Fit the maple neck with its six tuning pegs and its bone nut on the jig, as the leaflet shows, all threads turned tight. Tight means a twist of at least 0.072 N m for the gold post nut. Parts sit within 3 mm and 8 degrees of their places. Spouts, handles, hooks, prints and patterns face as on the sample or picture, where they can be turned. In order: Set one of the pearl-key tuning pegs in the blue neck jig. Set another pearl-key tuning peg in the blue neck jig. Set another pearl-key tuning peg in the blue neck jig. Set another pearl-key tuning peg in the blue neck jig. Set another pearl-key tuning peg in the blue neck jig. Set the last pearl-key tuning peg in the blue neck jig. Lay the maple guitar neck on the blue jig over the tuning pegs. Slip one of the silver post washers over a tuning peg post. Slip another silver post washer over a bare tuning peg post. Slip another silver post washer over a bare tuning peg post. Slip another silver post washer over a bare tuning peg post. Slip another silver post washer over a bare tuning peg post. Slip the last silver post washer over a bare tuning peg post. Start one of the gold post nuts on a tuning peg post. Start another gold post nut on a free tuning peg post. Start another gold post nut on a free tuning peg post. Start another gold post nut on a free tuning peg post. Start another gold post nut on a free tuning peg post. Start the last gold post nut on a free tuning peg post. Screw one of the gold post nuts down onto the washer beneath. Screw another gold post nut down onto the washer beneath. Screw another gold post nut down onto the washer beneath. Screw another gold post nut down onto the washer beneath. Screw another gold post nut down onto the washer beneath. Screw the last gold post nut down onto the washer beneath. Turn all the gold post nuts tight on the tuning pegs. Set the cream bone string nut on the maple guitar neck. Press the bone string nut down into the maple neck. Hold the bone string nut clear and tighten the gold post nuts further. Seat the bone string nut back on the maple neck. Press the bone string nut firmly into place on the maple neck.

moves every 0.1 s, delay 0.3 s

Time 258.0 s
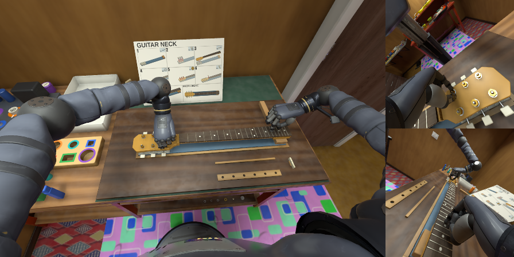C553 R582638350468594489406467495000t521544580i518541622m506543575r490540566l478539560e619578287 L471640336500600501523499597001t516464624i516442625m507455563r490457556l478458551e428565310 E491554

Ri500501500 L501502499t500502500i500499500
Lt500503500i500497500
Ri499502501 Lt500504500i500496500
hold
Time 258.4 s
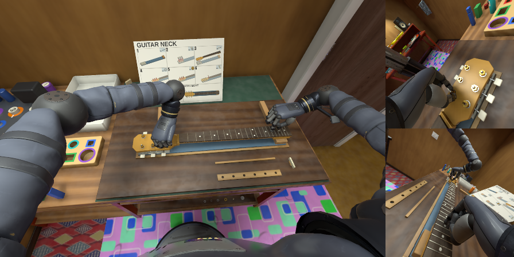C553 R582638350468594489406467495000t521544580i519540621m506543575r490540566l478539560e619578287 L471640336500600500543500590003t516466625i516441625m507455563r490457556l478458551e431564310 E491554

Lt499503500
L501502501500494500500t499503500
L501502501500483500500e495501499
L500502501500468500500i499499500
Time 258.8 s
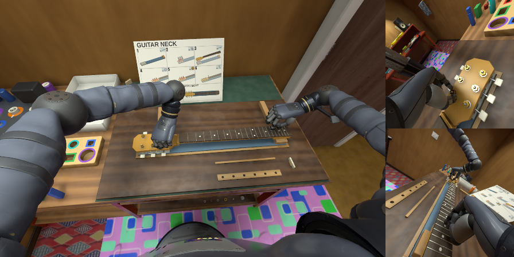C553 R582638350468594489406467495000t521544580i519541621m506543575r490540566l478539560e619578287 L471640336500600500543500590007t517469624i516438625m507455563r490457556l478458551e431565310 E491554

Ri499502501 L500502501500455500500
L499502501500448500500t500501500m500500502r500501501l500501501e465506489
Ri499503501 L499502501500446499500i500501500
L499502501500446499500e455504482
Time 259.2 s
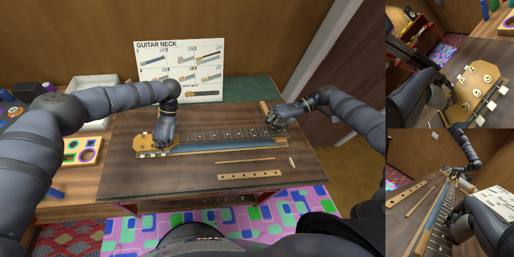C553 R582638350468594489406467495000t521544580i518541622m506543575r490540566l478539560e619578287 L471640336500600501501499600010t515471624i515437625m507455563r490457556l478458551e425567308 E491554

L499502500500446499500
Ri499504501 L499502501500448500500t501500500e455497477
L500503501500450499500
L500503501500452499500t500499500
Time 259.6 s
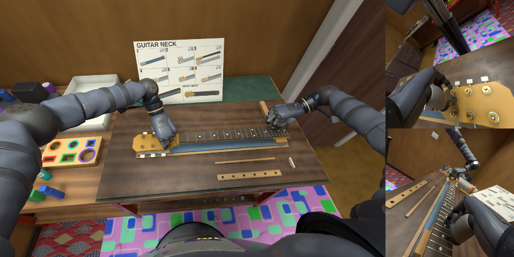C553 R582638350468594489406467495000t521544580i518541621m506543575r490540566l478539560e619578287 L471640336499600500437499578010t515471624i515437625m507455564r490458557l478459552e407569302 E491554

L500502501500455499500i500499500e471488481
L500502501500460500500
L500502501501466500500t501500500e487476494
Ri499502502 L500502500501470500500r500500501l501500501
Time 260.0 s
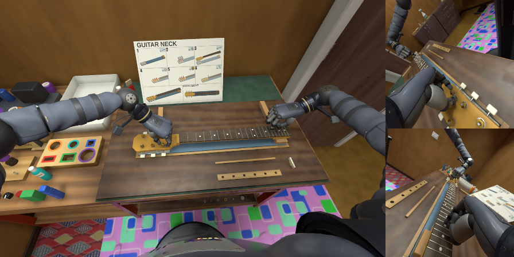C553 R582638350468594489406467495000t521544580i518542621m506543575r490540566l478539560e619578287 L471640336500600500401500516009t515471624i516439625m507455564r490458557l478459552e392565293 E491554

Ri499502501 L500503499500472500500i500499500
Ri499500500 L500503499499474500500e496495497
L500502500499475500500
L500503500500471500500i499499501m500501500
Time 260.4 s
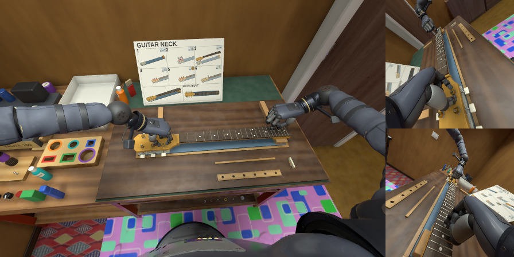C553 R582638350468594489406467495000t521544580i518541622m506543575r490540566l478539560e619578287 L471640336499600500406500467009t515470624i516438625m507455564r490458557l478460552e388555292 E491554

Ri499500500 L500503501500466500500t500499500i499498501m499501510r500502508l500501507
Ri500501500 L499503502500461500500t500494499i500503499m499501508r500502507l500501506
Ri499500500 L498503503501455501500t499500500i499497500m500500508r500501506l500501506
Ri500499500 L498502502501450501500i499496501m500500502l500500502
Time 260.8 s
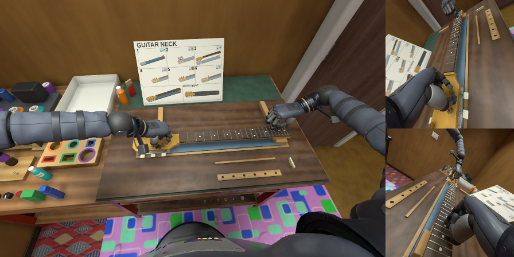C553 R582638350468594489406467495000t521544580i519541621m506543575r490540566l478539560e619578287 L472640336500600499431500428008t516470624i516439625m507457567r490459560l479460554e386563288 E491554

L499502501500448501500t500504501i499495502m500500501e528530512
L500502501500446501500i499496501
L500503501500445501500e542527518
L500503500499449501500t500494500i500505500
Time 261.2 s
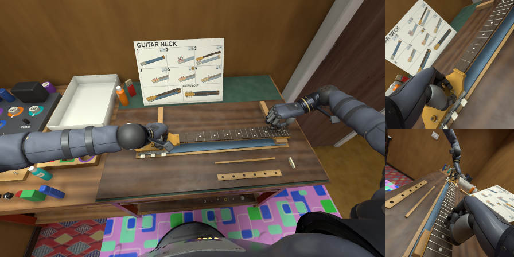C553 R582638350468594489406467495000t521544580i519540621m506543575r490540566l478539560e619578287 L471640336501600500484500401008t515469624i515437625m506457574r490460566l478461560e392577289 E491554

Ri500501500 L499503500499460502500t500494500
L499503499499473502500t500499500i501506500
L500503499499487501500t500495499i501505499
L500503499499501500500t501491497i501508497m500500498r500500498l501500498
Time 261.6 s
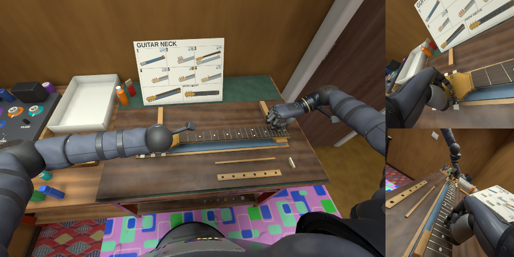C553 R582638350468594489406467495000t521544580i519540621m506543575r490540566l478539560e619578287 L471640336501600501555500417007t515468625i515437626m506457574r490460566l478461560e408588294 E491554

L500503500498514501500t501486496i502513495m500500497r500500497e488491499
L499503500499528501500m500500497r500500497l501500497
L500503501499541500500m500500497r500500497e466479491
Ri500499500 L500503500499550500500m500500497r500500497l501500498
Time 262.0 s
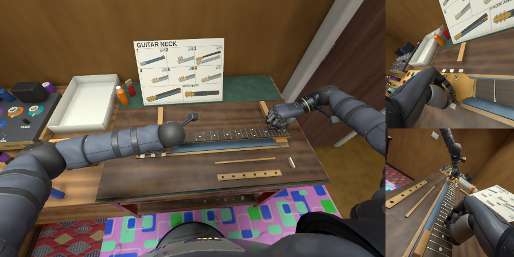C553 R582638350468594489406467495000t521544580i519541621m506543575r490540566l478539560e619578287 L471640336501600501565500424001t515465624i516442625m506457573r490460565l479461559e409588294 E491554

L499503500499554500500m500500497r500500497l500500498e460472484
L500503500499553500500
L500503501499551500500i502511496m500500497r500500497l500500498e474470489
L500504500500549500500
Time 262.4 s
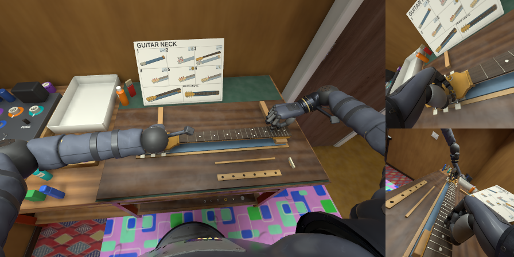C553 R582638350468594489406467495000t521544580i519540621m506543575r490540566l478539560e619578287 L471640336500600500498500400000t516464624i516442625m506456569r490460561l479461555e394578290 E491554

L500504500500546499500m500500497r500499498l500499498e492463504
Ri500501500 L501504500499541499500e504456515
L500503501499533499500m500499497r499499499l500499498
L500503501500526500500
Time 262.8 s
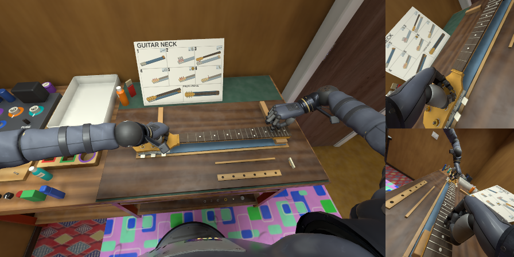C553 R582638350468594489406467495000t521544580i519540621m506543575r490540566l478539560e619579287 L471640336499600500439500421000t516464624i516442625m506456566r491460558l479461553e386564288 E491554

Ri499501501 L500503502500522500500r500499499l500499499e508490508
L501503502500524500500e501518499
L501503501499528500500e498538493
L500503501499532500500t498488496r499499499
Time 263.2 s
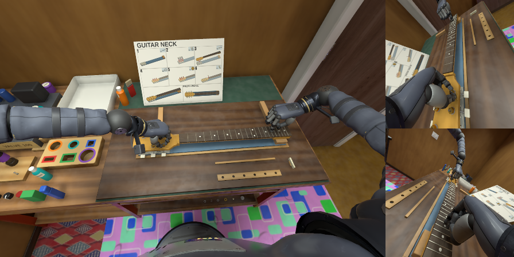C553 R582638350468594489406467495000t521544580i519541621m506543575r490540566l478539560e619578287 L471640336500600501410500456001t516465624i516442625m506455563r490459557l478459551e389552293 E491554

L501503501499537500500
L501503500500542500500
Ri499502500 L501503500499546499500
L501503500499549499500
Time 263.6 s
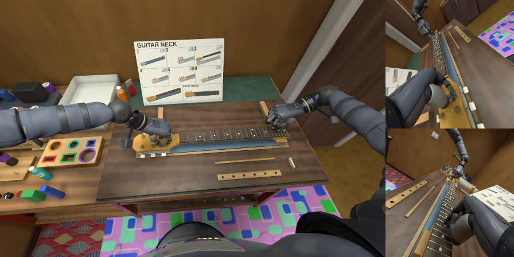C553 R582638350468594489406467495000t521544580i519540621m506543575r490540566l478539560e619578287 L471640336499600500400499497001t517465624i516442625m506455563r490458556l478459551e391565293 E491554

Ri499503501 L501503500499551500500e542503525
L502503500499553500500
L502503500499555500500
Ri499502501 L501503500499555500500t497488496r500499500e546495518
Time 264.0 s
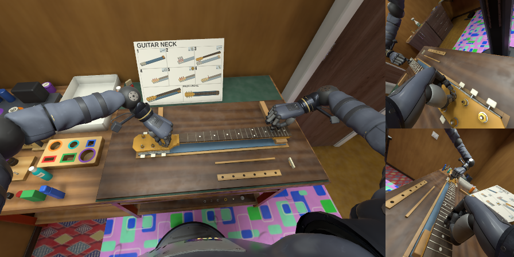C553 R582638350468594489406467495000t521544580i519541621m506543575r490540566l478539560e619578287 L471640336500600501420500560001t517464624i516442625m506455563r490458556l478459551e405569301 E491554

L501503500500555500500e544489517
Ri499501500 L501503500500554501500
L501503500499544501500e527492507
L501503500499532501500t498491497i501508497
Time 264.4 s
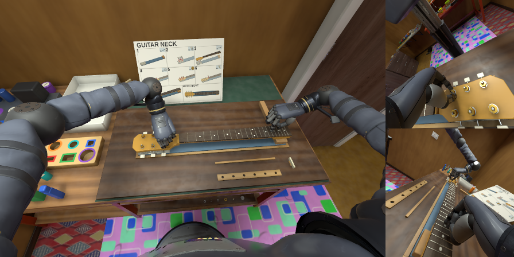C553 R582638350468594489406467495000t521544580i518541621m506543575r490540566l478539560e619578287 L471640336501600501486499599001t516464624i516442625m506455563r490457556l478459551e423566308 E491554

L501502500499518500500t499497499i500503499
Lt500501500i500499500
Ri499500500 Lt500502500i500498500
Ri500499500 Lt500503500i500497500
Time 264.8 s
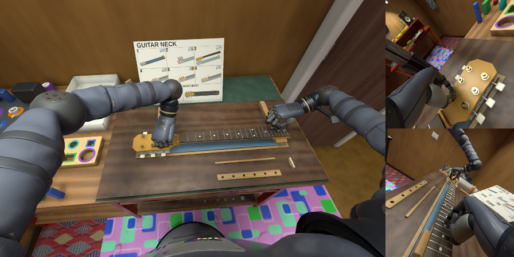C553 R582638350468594489406467495000t521544580i519541621m506543575r490540566l478539560e619578287 L471640336500600501542499591001t516464624i516442625m506455563r490457556l478459551e431564310 E491554

Lt500503500i500497500
Ri500498499 Lt500503500
Ri500498499 L502502500499498500500t499503500i499497500
L502502500499489500500t500504500
Ri500498499 L501501500500477500500t500504501i499497501
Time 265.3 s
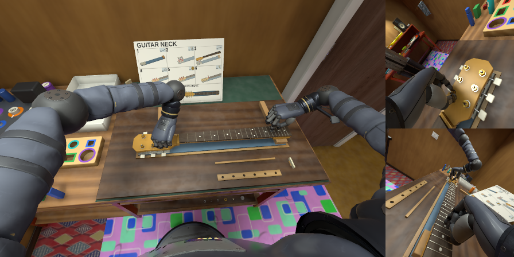C553 R582638350468594489406467495000t521544580i519540621m506543575r490540566l478539560e619578287 L471640336500600500544500590005t516467624i516439624m506455563r490457556l478459551e431564310 E491554

L501502500500462500500t500503501e481505495
Ri500497499 L501502500500451499500t499502501i499496501m500501511r500503510l501502509
L500502501500447499500i500499500m500501508r500502507l501502506e463505489
L499502500499446499500i500501500
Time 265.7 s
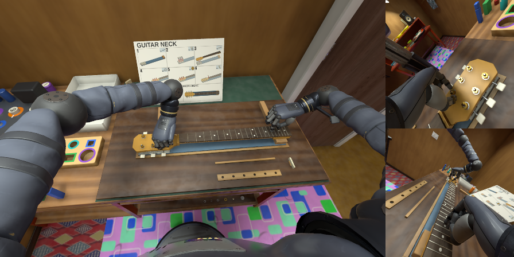C553 R582638350468594489406467495000t521544580i519540621m506543575r490540566l478539560e619578287 L471640336500600501522499598010t516470624i515436625m506455563r490457556l478459551e427565309 E491554

L499502500499446499500m500500502r500500502l500500502e455503482
Ri500498499 L500503500499447499500t502500500m500500502
Ri500499499 L500503501500449500500t503500500m500500502r500500502
L500503502500451500500m500500502r500500502e462495477
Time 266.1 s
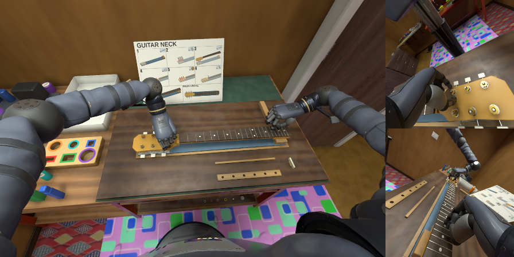C553 R582638350468594489406467495000t521544580i519539621m506543575r490540566l478539560e619578287 L471640336500600501439499579011t513471625i515435625m507457571r490459564l479461558e410567303 E491554

Ri500501500 L500503501500454499500t501500500
L500503501500456499500t499500500e474487483
L501503501501461499500
Ri500499500 L501503501501467500500t500499500i499498501e492474498
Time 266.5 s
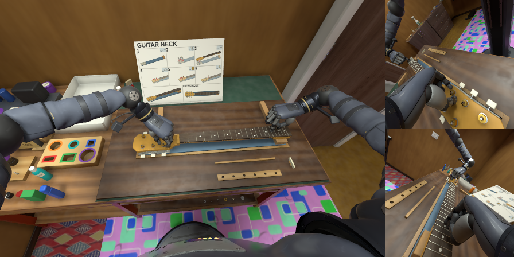C553 R582638350468594489406467495000t521544580i519540621m506543575r490540566l478539560e619578287 L471640336499600500402499519009t516471625i515437625m507457573r490459566l478461559e394565295 E491554

L501503500500471500500
L500503500500474500500i499497500e499478502
L500503500500476500500e496496497
L500503500499475500500
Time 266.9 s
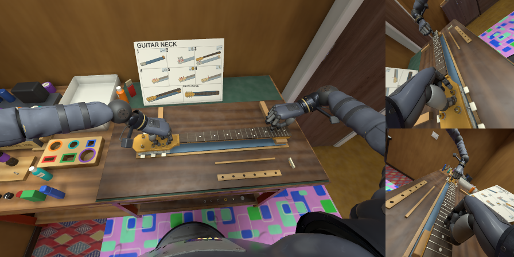C553 R582638350468594489406467495000t521544580i519540621m506543575r490540566l478539560e619579287 L471640336500600500404500473009t514471624i515437625m507457574r490459566l478461559e389556293 E491554

L500503500499471501500
Ri499500500 L500503501500466501500t501501500
Ri500501500 L499503502501460501500
L499503502501454501500
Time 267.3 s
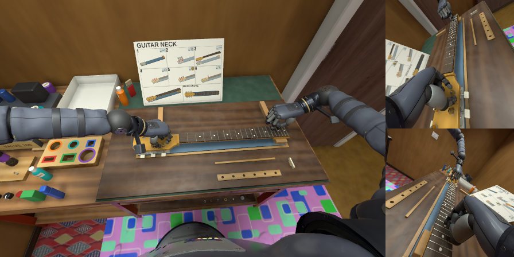C553 R582638350468594489406467495000t521544580i519540621m506543575r490540566l478539560e619578287 L471640336500600499420500440009t514470624i515435625m507457574r490459566l478461559e387559290 E491554

L499503502501450501500i499498501e519533506
L499503502501448501500
L499503501500447501500e536527517
L500503500499446501500t500499500i500499501
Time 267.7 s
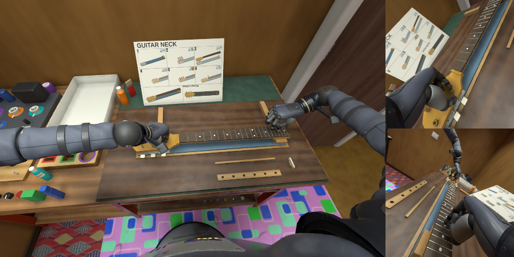C553 R582638350468594489406467495000t521544580i519540621m506543575r490540566l478539560e619579287 L471640336501600499469500405010t515471624i515436625m507457574r490459566l478461559e390574288 E491554

L499503500499452502500t500495500i501505500
Ri500499500 L499503500499463502500i501506500
L499503499499477502500t500495500e521510506
L500504499t500496499i500505499r500500499
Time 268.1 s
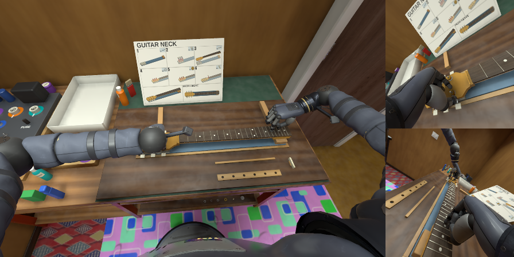C553 R582638350468594489406467495000t521544580i519541621m506543575r490540566l478539560e619578287 L471640336502600500543500410010t515471624i515436626m507457574r490459566l478461559e405585294 E491554

L500504500499506501500t500492498i501509497m500500498r500500497l500500498
L500504500499519500500t500498500i500501500m500500501r500501500l500500501
L500503500499534500500r500500501e472483493
L500504500499548500500l501500501
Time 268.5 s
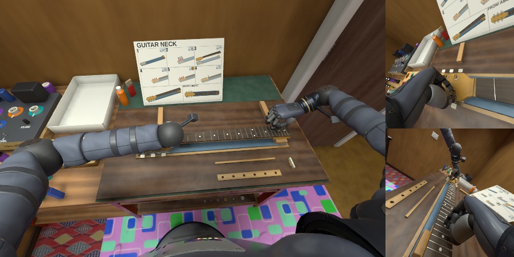C553 R582638350468594489406467495000t521544580i519540621m506543575r490540566l478539560e619578287 L471640336500600500565500424002t515466624i516441626m507457574r490459566l478461559e409587295 E491554

L500504500500556500500e459472484
Ri500501500 L501504500500557500500e462470483
L501504500499556500500t498497499i500501499e471469487
R501505500i499502501 L502505500499554500500e481467494
